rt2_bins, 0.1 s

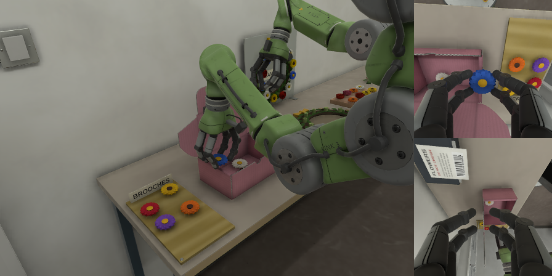R 600 -187 217, 0 48 -88, -100 1 0, 23, tips 18 -19 146, 18 20 146, -18 20 146, -18 -20 146. L 507 110 112, 9 1 -100, 1 100 1, 35, tips 19 24 146, 18 -26 146, -18 -25 146, -18 23 146. Base. Camera -17 548 516, 71 -55 -45, -64 -76 -8

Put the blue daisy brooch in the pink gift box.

0 128 128 128 128 128 128 208 128 128 128 128 128 128 128 128 128 128 128 128 136 112 121 127 125 128 215 128 128 128 128 128 128 128 128 128 128 128 128 128 128 128
